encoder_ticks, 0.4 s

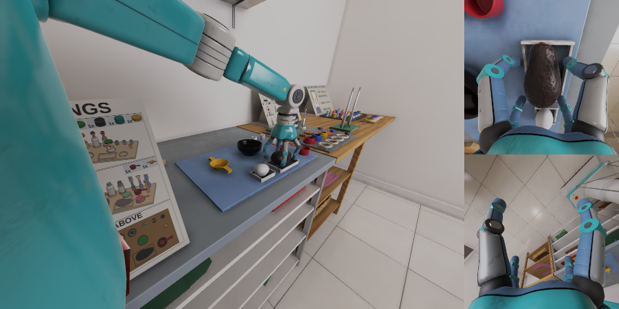R joints 87 87 -62 105 -71 103 130, 411 -388 350, 0 0 -100, 1 100 0, 126, tips 0 -73 123, 72 0 123, 0 72 123, -72 0 123. L joints 77 40 -95 40 -73 68 -33, 609 352 40, 0 0 -100, 70 -72 0, 87, tips 0 50 123, 50 0 123, 0 -50 123, -50 0 123. Torso joints 426. Base. Head 50 25. Camera 136 70 292, 58 69 -42, 76 -64 0
3043,3043,1342,3238,1245,3221,3532,126,0,-73,123,72,0,123,0,72,123,-72,0,123,2928,2499,970,2505,1213,2825,1677,87,0,50,123,50,0,123,0,-50,123,-50,0,123,426,0,0,2048,2615,2333

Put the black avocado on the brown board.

3043,3043,1342,3238,1245,3221,3532,126,0,-73,123,72,0,123,0,72,123,-72,0,123,2928,2500,970,2506,1213,2825,1677,61,0,37,123,38,0,123,0,-37,123,-37,0,123,426,0,0,2048,2615,2333
